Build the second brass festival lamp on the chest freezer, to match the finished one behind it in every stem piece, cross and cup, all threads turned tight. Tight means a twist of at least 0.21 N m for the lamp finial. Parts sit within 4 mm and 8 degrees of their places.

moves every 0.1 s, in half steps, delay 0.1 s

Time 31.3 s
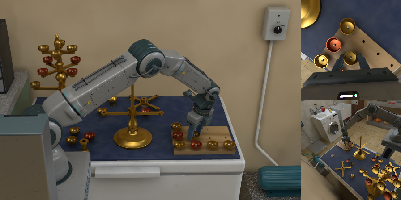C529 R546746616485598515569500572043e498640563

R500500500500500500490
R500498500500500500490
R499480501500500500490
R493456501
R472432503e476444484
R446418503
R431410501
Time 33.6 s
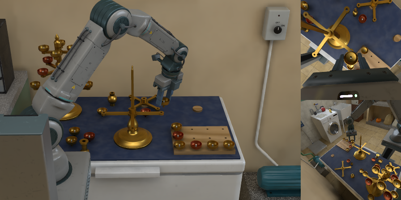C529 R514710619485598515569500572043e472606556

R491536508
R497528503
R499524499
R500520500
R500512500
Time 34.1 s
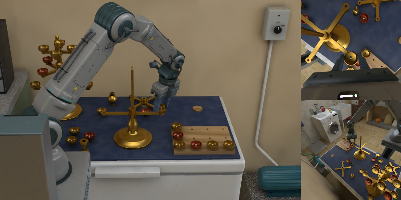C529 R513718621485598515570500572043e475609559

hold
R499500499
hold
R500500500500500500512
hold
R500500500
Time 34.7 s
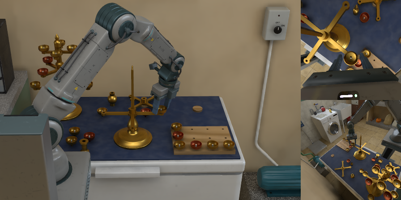C529 R513719621485598515570500572055e476610559

hold
R501498499
R504484496
R510470487501504501500
R528470463503512503500
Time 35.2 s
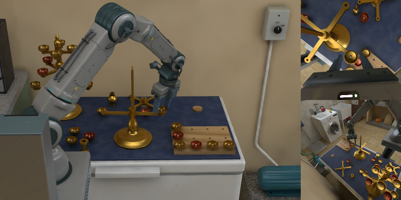C529 R513717620485598515570500572055e475610559

R546486441503518503500
R555518431501522501500
R554546435500522500500
R547566442499520499500
R540574449496516499500
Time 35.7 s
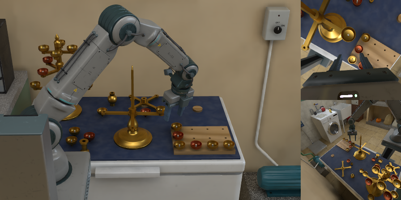C529 R525721605487597519581500559055e479609552

R530564459496512499500
R521548470499508499500e527524493
R511528483500506497500e517514492
R504514490
hold
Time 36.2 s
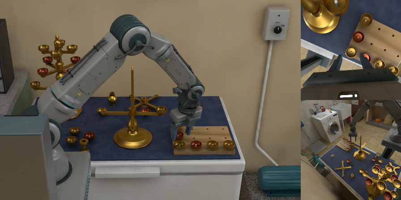C529 R532734597489598518586500551055e486616550

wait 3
R500500500
hold
hold
R500514503
R500530506
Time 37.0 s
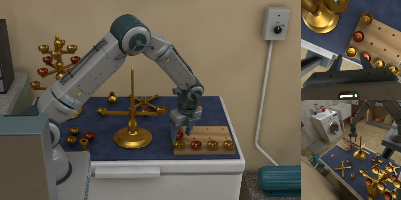C529 R532734597490598518586500551055e487616550

R497544508
R496548510
R496542507
R497530506
R499516501
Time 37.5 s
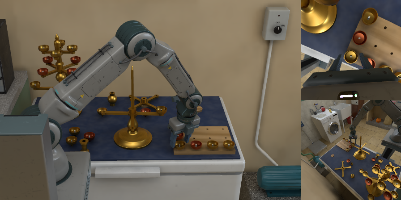C529 R531744599490598518586500551055e490622553

hold
R500500500
hold
R500498500500500500460
R500498500500500500460
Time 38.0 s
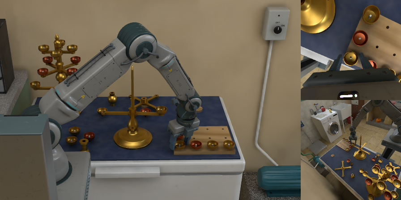C529 R531746599490598518586500551055e491623554

R500500500500500500460
R500500500500500500490
R500496500500500500490
R499480501500500500490
R493460499
R469444491
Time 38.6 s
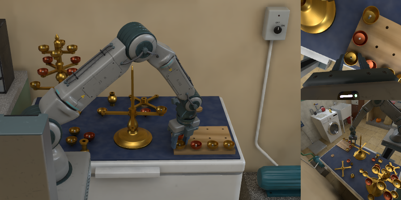C529 R531745599490598518586500551043e491622554

R442434484
R424430480
R414430478e431430467
R411432478
R411432476
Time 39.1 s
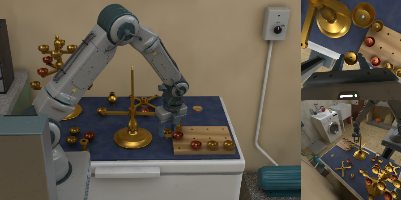C529 R516728595490598518586499551043e476606548

R411430476
R412434477
R425444481
R441458486
R463474491
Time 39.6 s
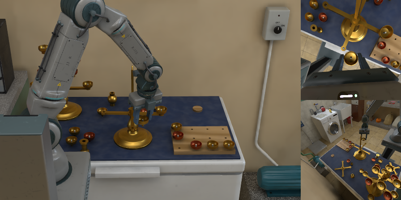C529 R494711589490598518586499551043e454591539

R482486496
hold
hold
hold
hold
hold
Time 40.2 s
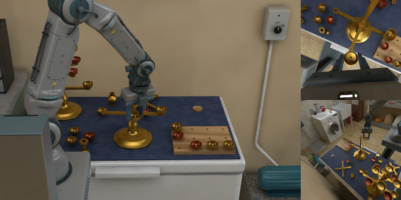C529 R489708588490598518586500551043e448589537

R496510507
R490522516
R487534518
R490540518
R491538511
R496530504
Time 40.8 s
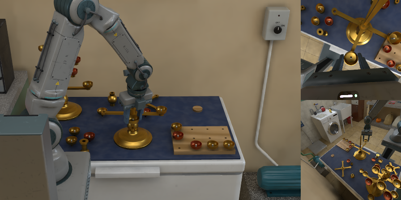C529 R486714592490598518586500551043e452591541

R500524500
R500520500
R500512500
hold
hold
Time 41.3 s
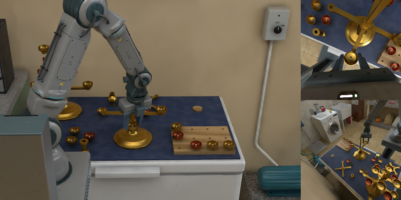C529 R486720592489598518586500551043e456593544

R500502500500500500512
hold
hold
hold
R501490499
R503472494
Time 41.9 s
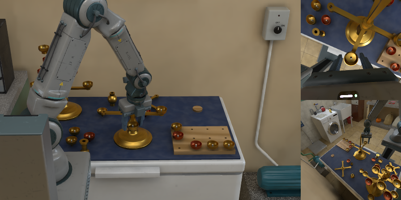C529 R486721592490598518586500551055e457593544

R520456492500504500500
R542450492500510500500
R571460498499516501500e510500487
R592482502499522501500
R606502505500526500500
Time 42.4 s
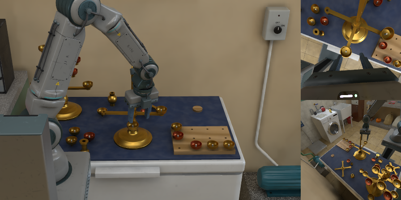C529 R494711591491598519589500546055e453591540

R609516510500526500500
R606524510500526500500
R605530512500528500500
R606530510500528497500e564546522
R605532512499526499500e564552522
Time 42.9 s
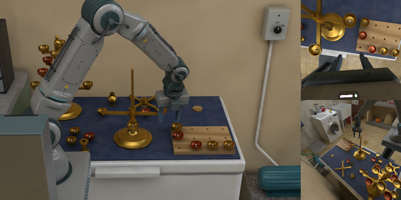C529 R522715593494598520597501523055e469600546

R603534510499526499500e561556524
R605536512499526499500e558560527
R605534512499526499500e556564526
R603536510499526499500
R603538510500526497500
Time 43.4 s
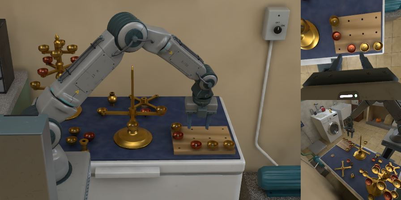C529 R550723596499598519600501499055e486616552

R602538512500524497500
R592534510501522499500
R575530507503518497500
R552520504503514497500
R528510503
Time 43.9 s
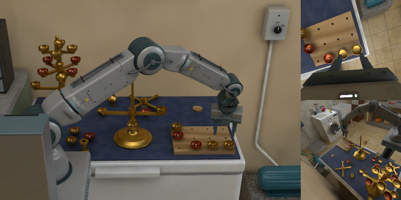C529 R574732598504598519598500479055e499637558

R514504503501504499500
hold
hold
hold
hold
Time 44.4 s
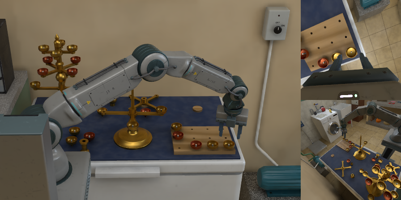C529 R578734599505598520597500475055e501641558

hold
R501514501
R503530503
R504544507
R503548508
R503542508
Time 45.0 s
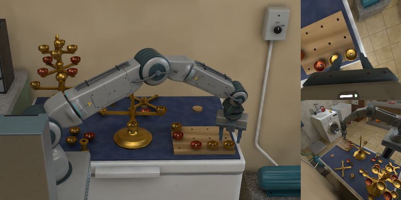C529 R579740600505598520597500475055e502645559

R500532506
R500516503
hold
hold
hold
hold
